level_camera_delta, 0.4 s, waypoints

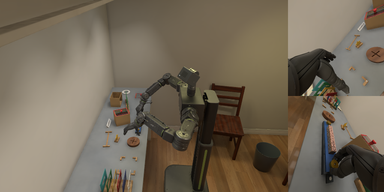R -57 1183 1647, 0 100 0, -64 0 -77, 19, tips 12 24 104, 20 56 105, 5 55 105, -9 36 47, -18 35 43. L -101 951 1098, 0 100 0, 96 0 -29, 81, tips 13 10 103, 18 -89 104, 3 -90 105, -11 -90 102, -24 -88 86. Base. Camera 2079, -1 50 86, 100 2 0

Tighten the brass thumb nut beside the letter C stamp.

R500500500500503500485t508517494i498490497m500491497r500499500l500500500 L500500500500500500500 B500500500
